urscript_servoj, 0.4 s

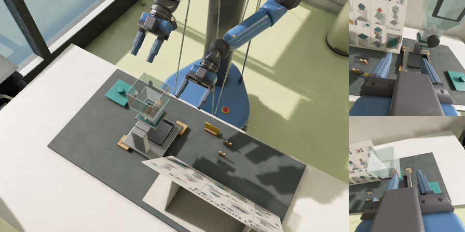R joints -29 -7 131 -31 -76 31, 506 -102 1067, 82 -10 -56, -13 -99 0, 50. L joints -32 -16 95 -75 -24 81, 494 60 892, 95 -13 -28, -14 -99 0, 80. Torso joints 747. Base. Camera 1066 262 1806, -46 -21 -86, -41 91 0
servoj([-0.5135, -0.1169, 2.2790, -0.5329, -1.3299, 0.5387]) # right
rq_move(120) # right
servoj([-0.5584, -0.2849, 1.6610, -1.3124, -0.4162, 1.4080]) # left
rq_move(38) # left
set_torso([0.747])
set_base([0.000, 0.000, 0.0000])

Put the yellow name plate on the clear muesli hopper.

servoj([-0.4196, -0.2692, 2.2305, -0.4880, -1.1359, 0.5677]) # right
servoj([-0.3384, -0.3751, 1.7944, -0.4916, -0.3919, 0.5554]) # left
set_base([0.000, 0.000, 0.0002])
